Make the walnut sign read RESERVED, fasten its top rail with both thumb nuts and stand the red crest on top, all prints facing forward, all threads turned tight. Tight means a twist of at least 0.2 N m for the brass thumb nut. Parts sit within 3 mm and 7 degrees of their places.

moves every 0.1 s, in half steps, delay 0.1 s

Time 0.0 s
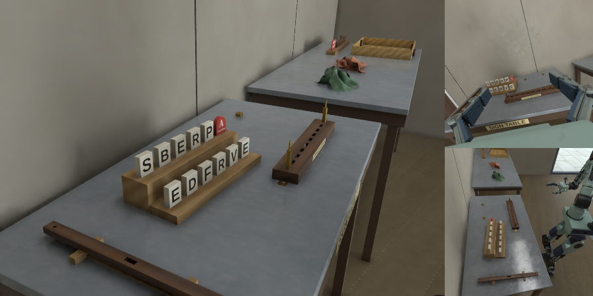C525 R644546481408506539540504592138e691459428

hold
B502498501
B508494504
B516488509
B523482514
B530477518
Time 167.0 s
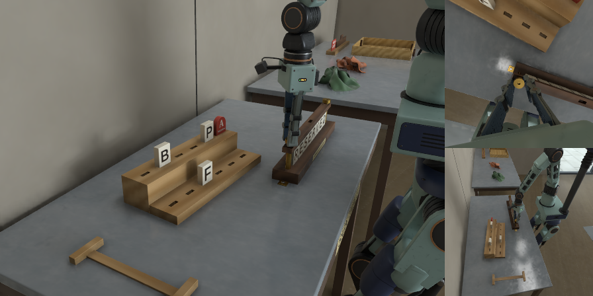C525 R544593474500600500485500599026e580447450

hold
hold
R501502499500476500500
R503502500500432500500
R501500501501400499500
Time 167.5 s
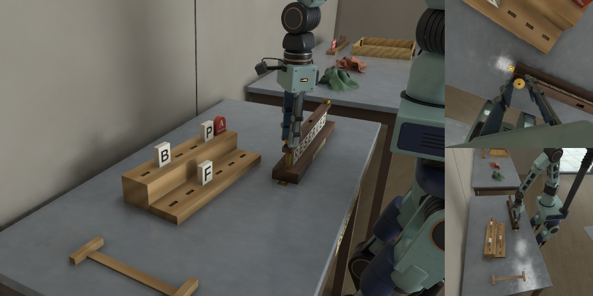C525 R544594474500600500470500595034e580447451

R501498501500392500500
R500500500500390500500
R500500500500390500500
R499500499500390500500
R500500500500390500500
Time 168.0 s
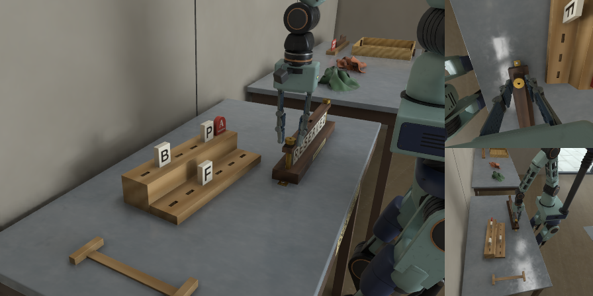C525 R544594474500600500403500524034e581446458

R500500500499388499500
R500500500500392497500
R500500500501390499500
R500500500500392500500
R500500500499390499500
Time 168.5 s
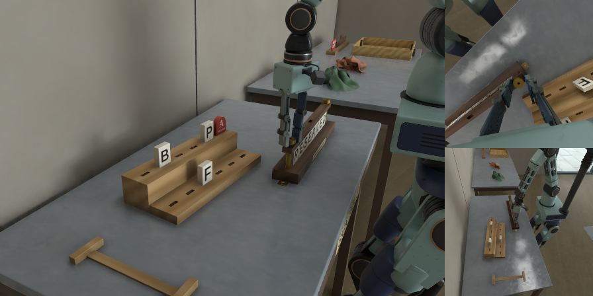C525 R544593474500600501431500428034e583445465

R500500500499390499500
R500500500500392500500
R500500500500392500500
R500500500500392500500
R500500500500392500500
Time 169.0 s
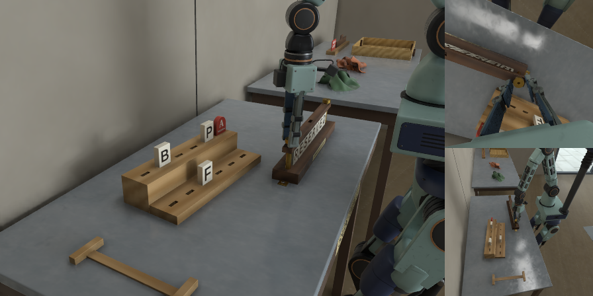C525 R544593474500600500527500404034e584445472

R500500500500390497500
R500500500500390497500
R500500500500392500500
R503502500500392500500
R500500500500392500500
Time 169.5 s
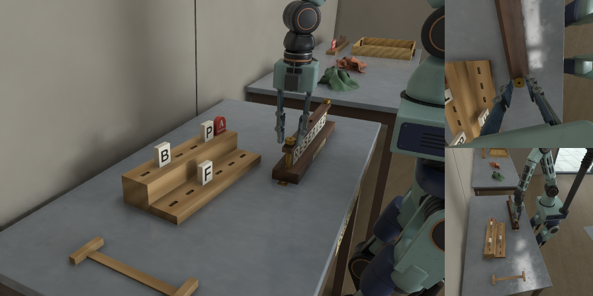C525 R544593474500600500597500475034e586446479

R499500501500390500500
R499500501500392500500
R501500499499392499500
R500500500500414500500
R500500500500460500500e502508520
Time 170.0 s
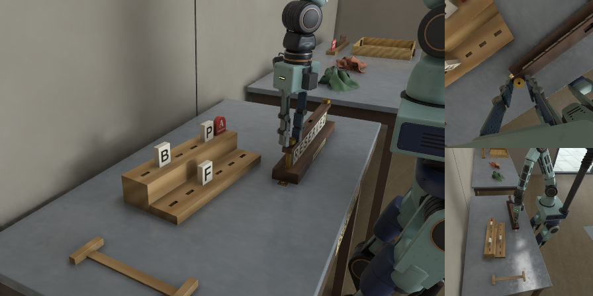C525 R544593474500600500571500570034e588448488

R500500500500490500466
hold
R500502500500502500500
hold
hold
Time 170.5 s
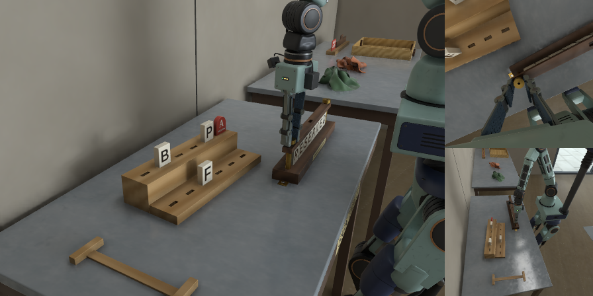C525 R544593474500600500564500577026e588449491

hold
R500500500500526500500
R500500500500570500500
R499500499500600500500
R499500499500610500500
R499500499500610500500
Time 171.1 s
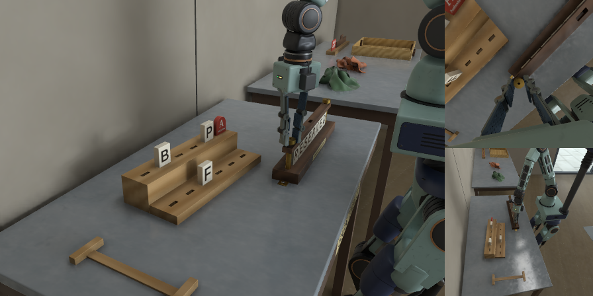C525 R544593474500600500591500541026e587448486

R499500499500608500500
R499500499501610501500
R499500499501610501500
R499500499500610503500
R499500499500610503500
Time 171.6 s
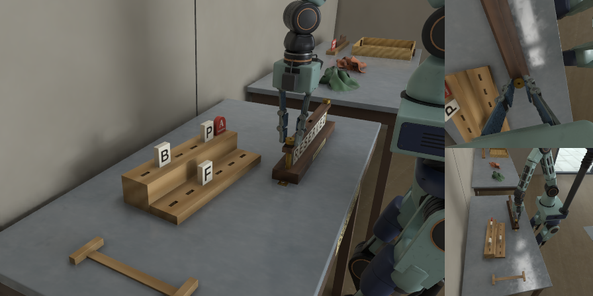C525 R544593474500600500582500442026e585446478

R499500499500608500500
R497500500500608500500
R497500500501612501500
R497500500501610501500
R497500500501610501500
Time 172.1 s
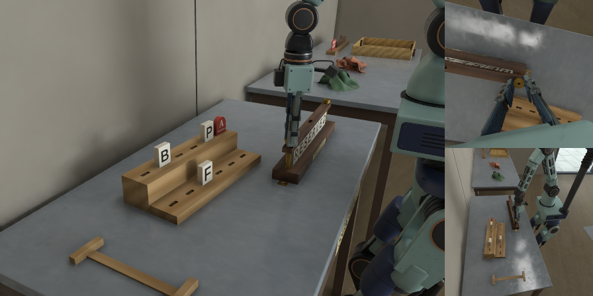C525 R544593474500600500490500400026e584445471

R497500500501608501500
R499500501501610501500
R499500501501610501500
R499500501501610501500
R499500501501610501500
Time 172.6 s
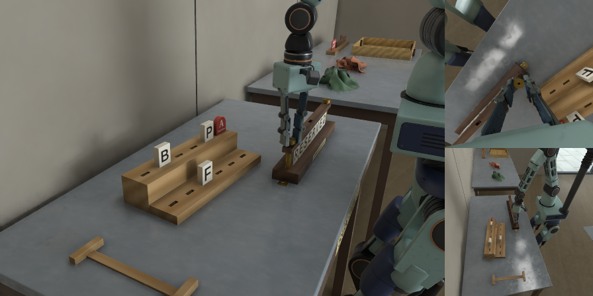C525 R544594474500600500409500458026e582445464

R499500501501608501500
R499500501501608501500
R500500503501610501500
R501498501501608501500
R501498501501608501500
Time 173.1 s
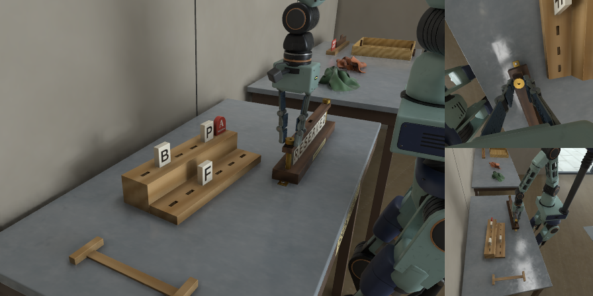C525 R544594474500600500419500558026e581446456

R501498501501608501500
R500498500500586500500
R500498500501540499500
hold
R500498500500500500500
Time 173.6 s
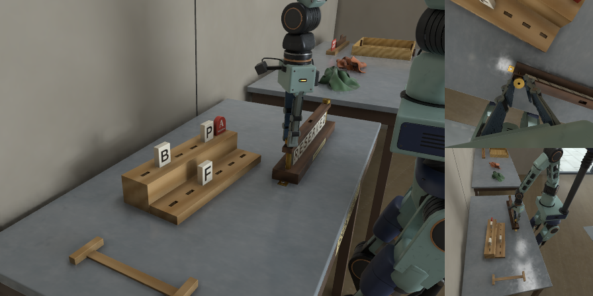C525 R544594474500600500485500599026e579447450

hold
hold
R500498500500500500510
R500498500500500500508
hold
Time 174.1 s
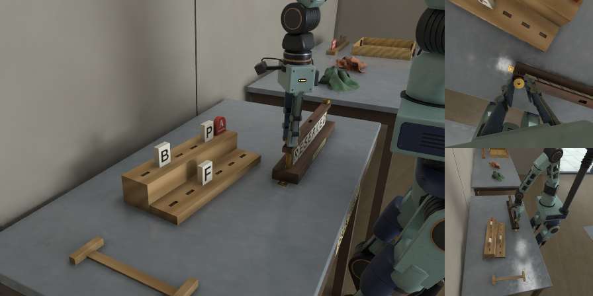C525 R544594474500600500485500599030e579447450

hold
R503502500500474500500
R503502500500430500500
R500500500500400500500
R499500501500392500500
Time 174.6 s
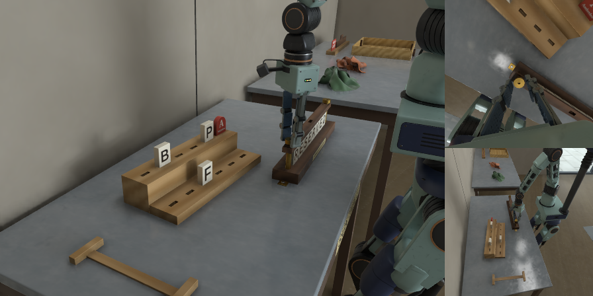C525 R544594474500600500452500588034e580447452

R500500500500392500500
R500500500500392500500
R500500500500392500500
R500500500499392499500
R500498500500390497500
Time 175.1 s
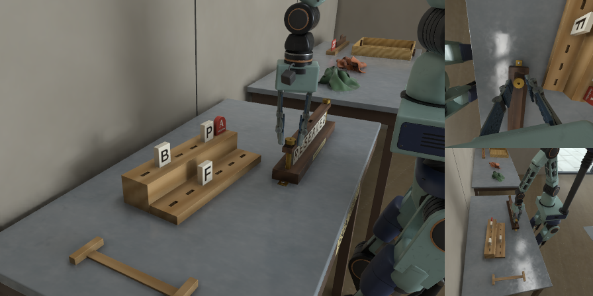C525 R544594474499600500400499504034e582445460

R500498500500388500500
R500500500500392500500
R500500500500392500500
R500500500499392499500
R500500500500394497500
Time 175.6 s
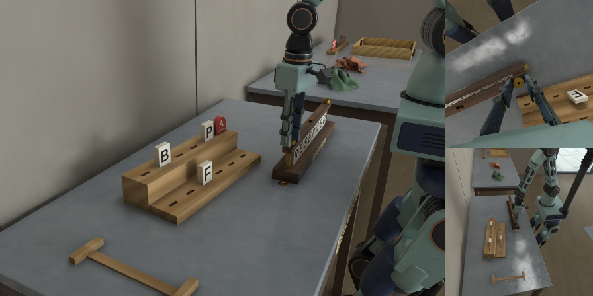C525 R544593474499600500448500415034e583445466

R500502500500392500500
R500502500500390500500
R500500500500390500500
R500498500500392500500
R500500500500392500500
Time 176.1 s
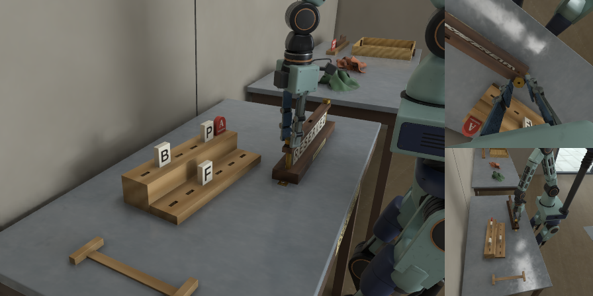C525 R544593474499600500547500412034e584445473

R500500500501390499500
R500500500501390499500
R500500500499392499500
R500500500499394499500
R499500501500392500500
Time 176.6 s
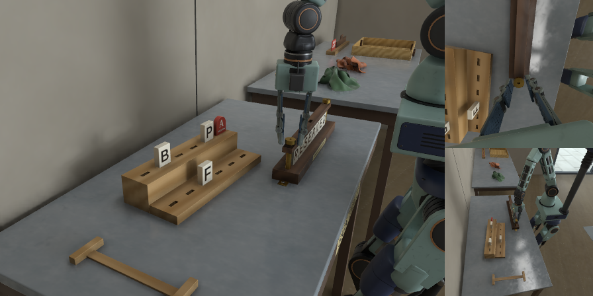C525 R544593474500600500600500497034e586446481

R500502500500392500500
R501502499500394500500
R500500500500416500500
R500500500500460500500
R500500500500490500500
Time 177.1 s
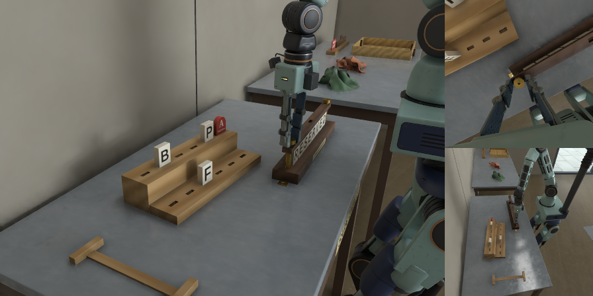C525 R544593474500600500565500576034e588449489

hold
hold
R500500500500502500466
hold
R500500500500500500500
hold
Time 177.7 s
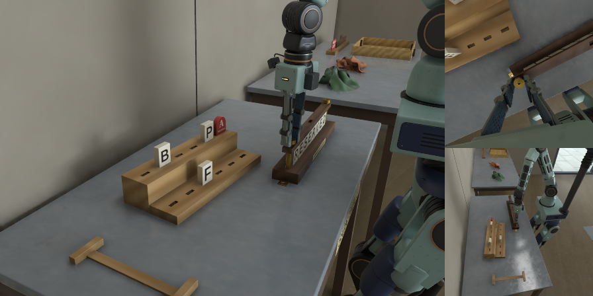C525 R544594474500600500564500576026e588449490

hold
hold
R499500499500508500500
R500500500500546500500
R500500500500588500500
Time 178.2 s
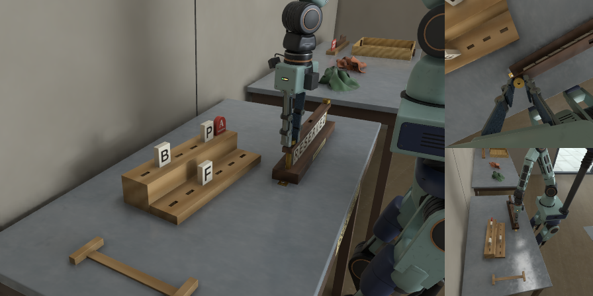C525 R544594474500600500569500572026e588449490

R500500500500608500500
R500500500500608500500
R499500499500610500500
R499498499501608501500
R499498499501610501500
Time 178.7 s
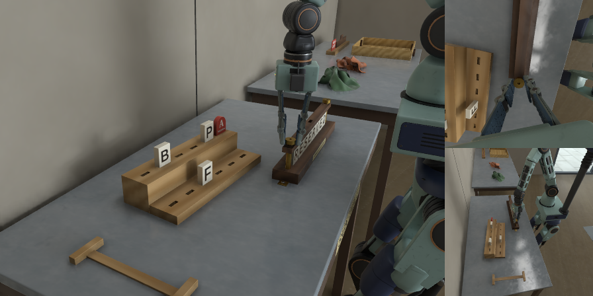C525 R544594474500600500598500480026e586447482

R499498499500612500500
R500498500499610501500
R500498500500610503500
R499498499501608501500
R499498499500608500500
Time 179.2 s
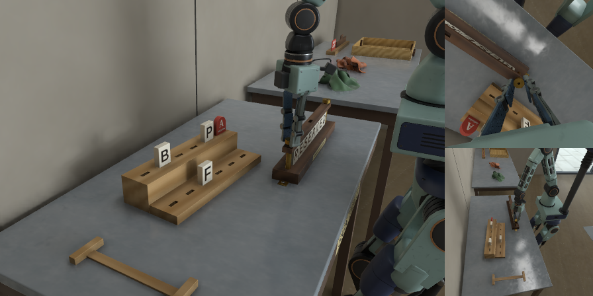C525 R544594474500600500531500405026e585445474

R500498500500610500500
R500498500500610500500
R500498500501610501500
R500498500501610501500
R500498500500608500500
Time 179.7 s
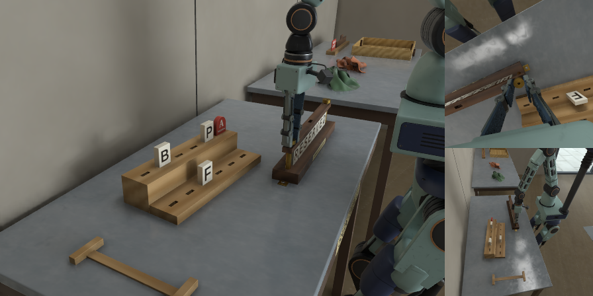C525 R544594474500600500434500425026e583445467

R500498500500608500500
R500498500500608500500
R500498500501610501500
R500498500501612501500
R500498500500610500500
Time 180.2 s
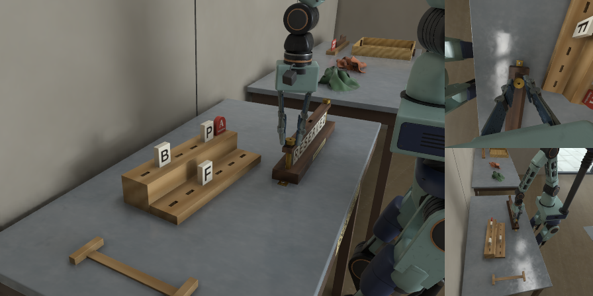C525 R544594474500600500402500520026e581446460

R500498500500608500500
R500498500501608501500
R500498500501608501500e500504476
R500498500501600501500
R500498500500564500500
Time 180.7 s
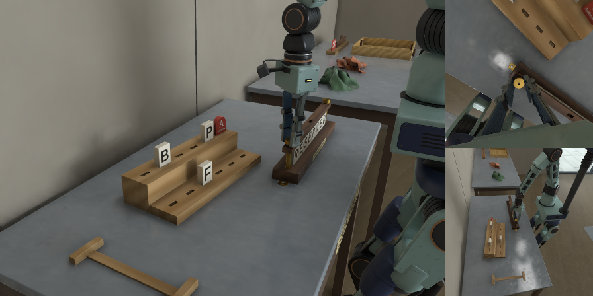C525 R544594474500600500467500594026e580447452

R500498500500522500500
hold
hold
R500498500500500500510
R500498500500500500508
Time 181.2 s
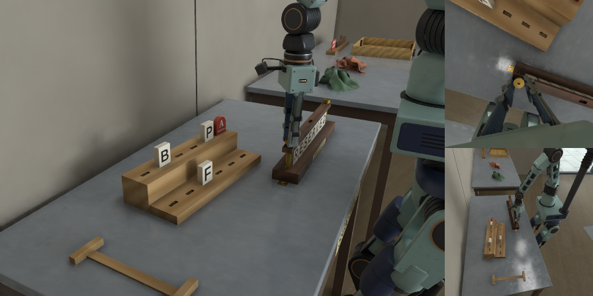C525 R544594474500600500485500599026e579447450

hold
hold
R500500500500474500500
R500500500500430500500
R500500500500400500500
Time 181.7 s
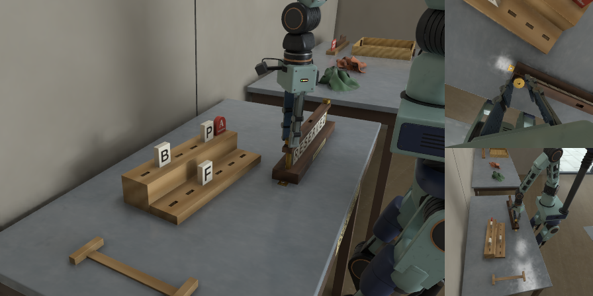C525 R544594474500600500470500596034e580447451

R500500500500392500500
R500500500500392500500
R500500500500390500500
R500500500500390500500
R500500500500390500500
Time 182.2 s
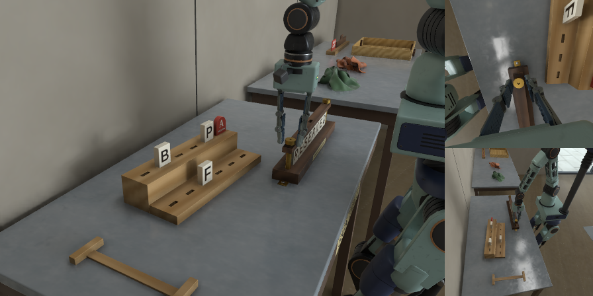C525 R544594474499600500403499523034e581446458

R500500500500392497500
R500500500500390497500
R500500500500392500500
R501500501500390500500
R501500501499390499500
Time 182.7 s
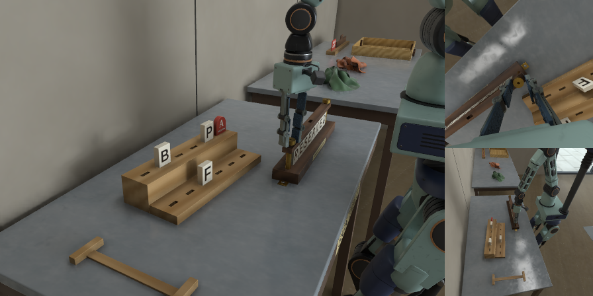C525 R544594474500600500431500428034e583445465

R499500499499392499500
R500500500500392500500
R500500500500390500500
R500500500500392500500
R500500500500392500500
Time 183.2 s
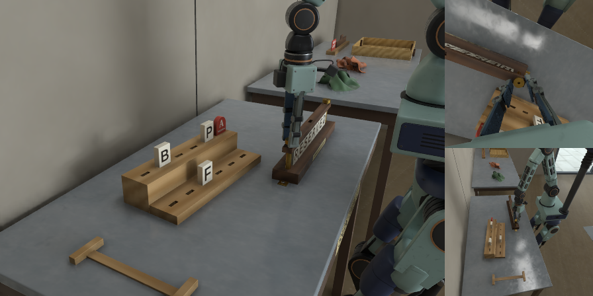C525 R544594474500600500527500404034e584445472

R500500500501390499500
R500500500501392499500
R500500500499390499500
R500500500499390499500
R500500500500392500500
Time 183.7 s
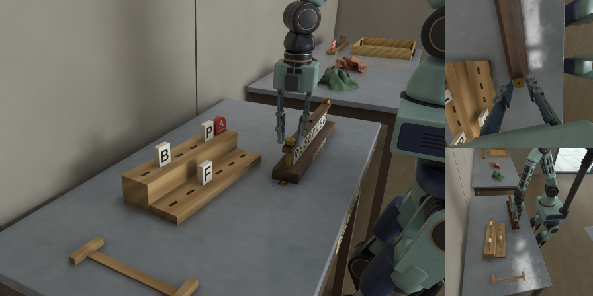C525 R544594474500600500597500475034e586446480

R499500499500390500500
R500500500500390500500
R500500500500390500500
R500500500500416500500
R500500500500460500500
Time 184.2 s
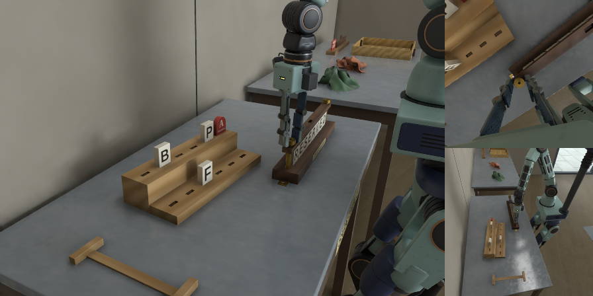C525 R544593474500600500571500570034e588448488

hold
hold
R500500500500502500466
hold
hold
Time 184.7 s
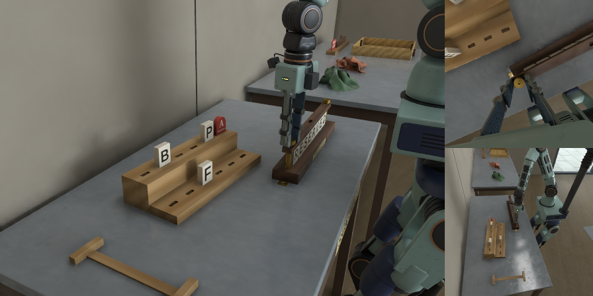C525 R544593474500600500564500577027e588449490

hold
R499500499500508500500
R500500500500546500500
R500500500500588500500
R500500500500606500500
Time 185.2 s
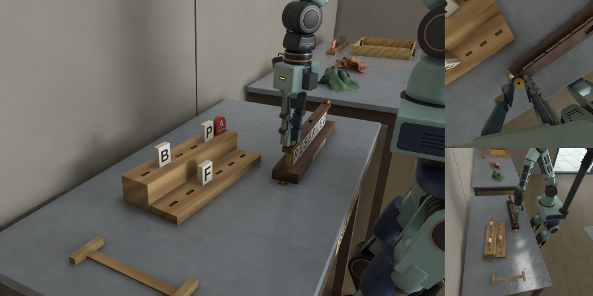C525 R544593474500600500580500559025e588448489

R499500499500610500500
R499500499500610500500
R499500499501608501500
R499500499501608501500
R500500500500610503500
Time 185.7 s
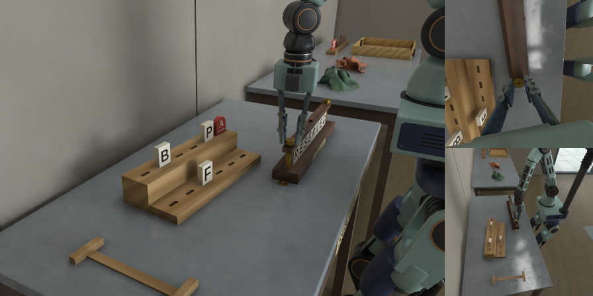C525 R544594474500600500592500460024e586446480

R500500500500610503500
R500500500500610500500
R500500500500610500500
R500500500500610500500
R500500500500608500500
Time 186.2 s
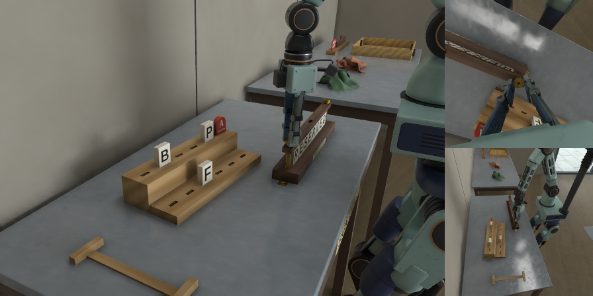C525 R544594474500600500512500401024e584445472

R500500500501610501500
R500500500501610501500
R500500500500608500500
R500500500500610500500
R500498500500608500500
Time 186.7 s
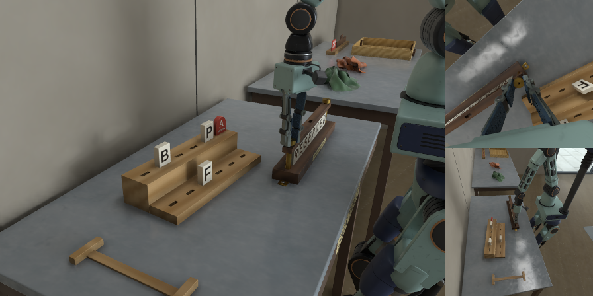C525 R544594474500600500420500440024e583445465

R500498500500612500500
R500498500501608501500
R500498500501608501500
R500498500501610501500
R500498500501608501500
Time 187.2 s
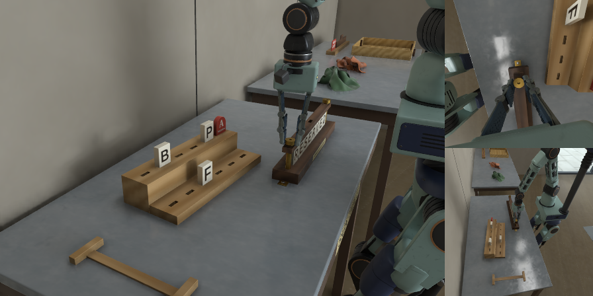C525 R544594474500600500409500540024e581446458

R500498500501608501500
R500498500501608501500
R500498500501604501500
R500498500501562501500
R500498500501520501500
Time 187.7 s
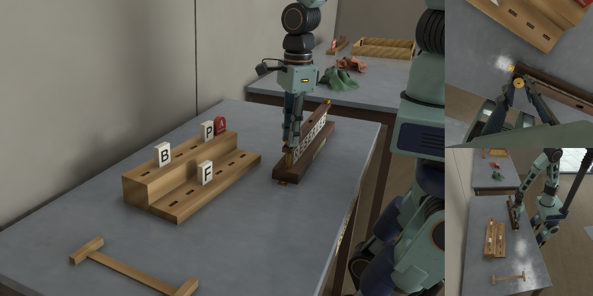C525 R544594474500600499482501598024e579447451

hold
hold
R500498500500500500510
hold
hold
hold
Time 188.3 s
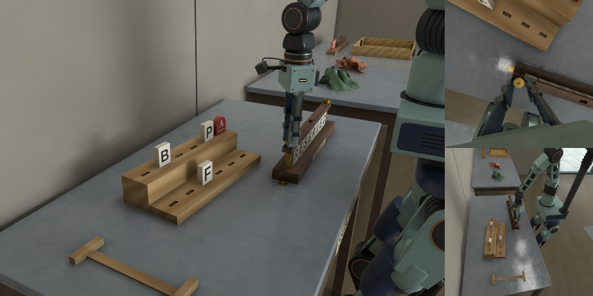C525 R544594474500600499486501599034e580447450

R500500500501474499500
R500500500501430499500
R500500500500400500500
R500500500500390500500
R500500500500388500500
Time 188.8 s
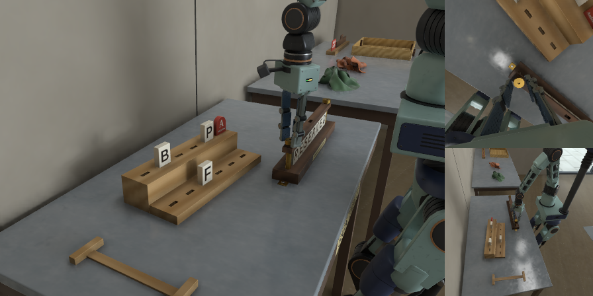C525 R544594474500600500444500583034e580446453

R500500500499392499500
R500500500499394499500
R500500500500392500500
R500500500500390500500
R500500500500390500500
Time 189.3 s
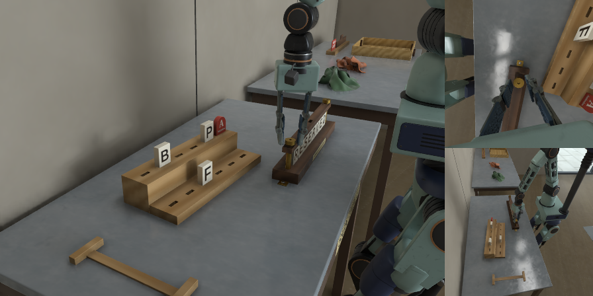C525 R544594474500600500400500493034e582445461

R500500500500392500500
R500500500499392499500
R500500500500390497500
R500500500501392499500
R500500500500390500500
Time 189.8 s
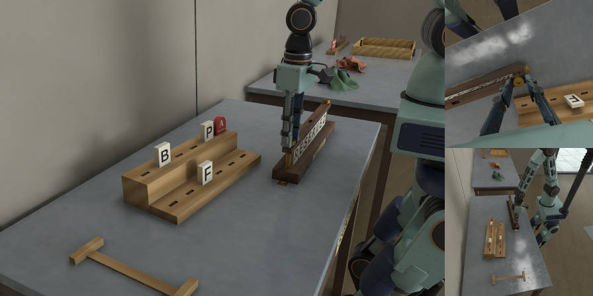C525 R544594474500600500456500410034e583445467

R500500500499392499500
R500502500499390499500
R500500500500392500500
R500500500500392500500
R500500500500392500500
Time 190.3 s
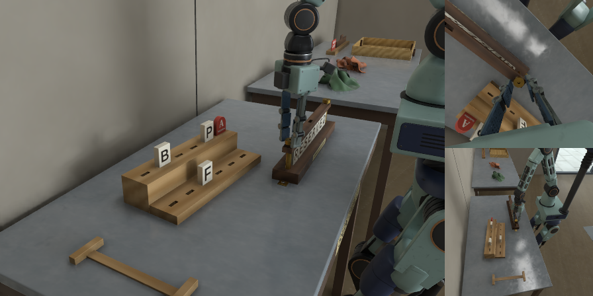C525 R544594474500600500556500417034e585446474

R500500500500390500500e507506537
R500500500500390500500
R500500500500394500500
R500500500500394500500
R500500500501390499500
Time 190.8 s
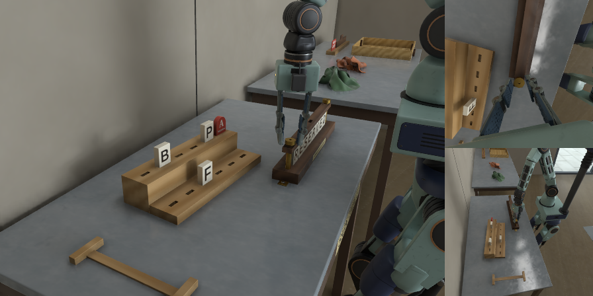C525 R544594474499600500600501507034e587447483

R500500500501390499500
R500502500499414499500
R501502501499460499500
hold
hold
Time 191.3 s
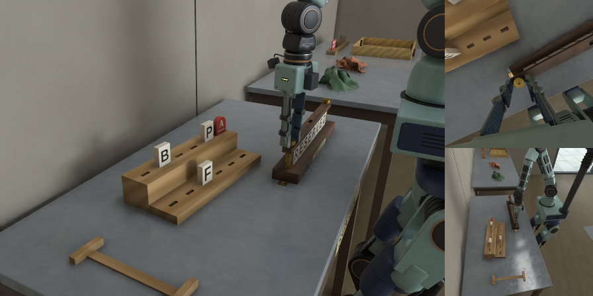C525 R544594474500600500564500577034e588449491

R500500500500502500466
hold
hold
hold
R500500500500508500500
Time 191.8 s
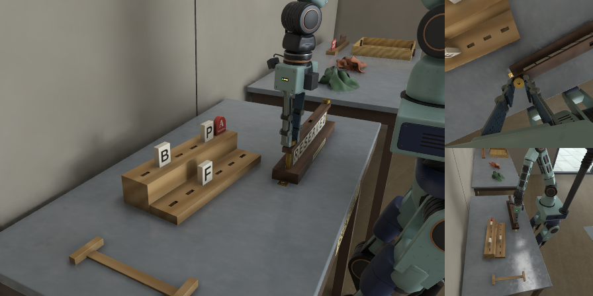C525 R544594474500600500564500577025e588449491

R500500500500546500500
R500500500501586501500
R500500500501606501500
R499500499500608500500
R499500499500608500500
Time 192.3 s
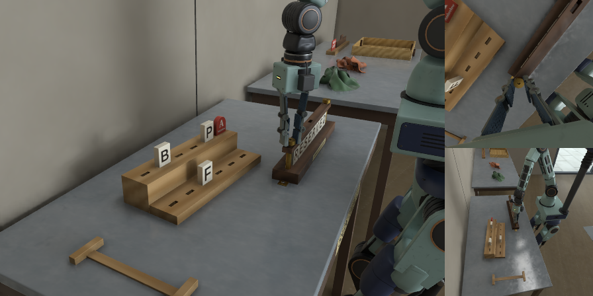C525 R544594474500600500595500532024e587448486

R499498499501608501500
R499498499501606501500
R499498499500610503500
R499498499500606503500
R499498499501606501500
